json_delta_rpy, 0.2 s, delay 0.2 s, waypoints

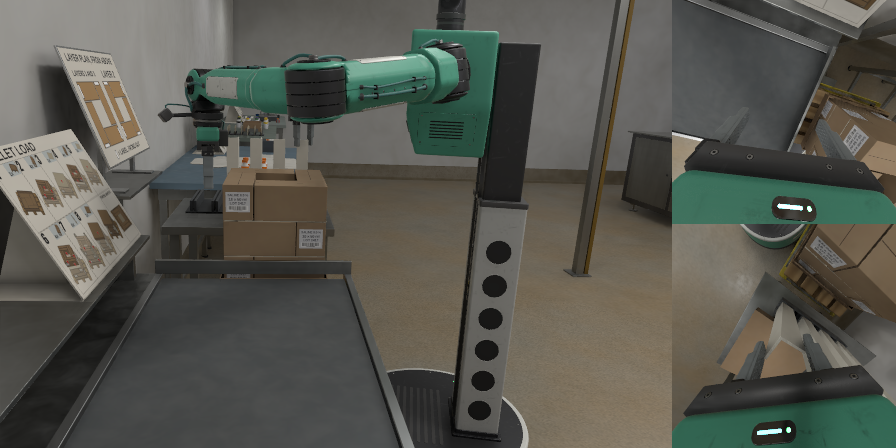R 503 -344 1056, 0 -1 -100, 52 86 0, 55. L 588 340 1037, 1 0 -100, 36 -93 0, 99. Base. Camera 134 1509 1267, 13 -96 -26, -99 -14 4

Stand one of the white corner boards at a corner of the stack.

{"right": {"position": {"x": 0.3, "y": -0.7, "z": 21.0}, "rotation": {"roll": 0.0, "pitch": -0.1, "yaw": 0.0}, "grip": 0.45}, "left": {"position": {"x": 0.0, "y": -0.6, "z": 0.2}}, "base": {"forward": 0.4, "left": -0.6, "turn_left": 0.0}}
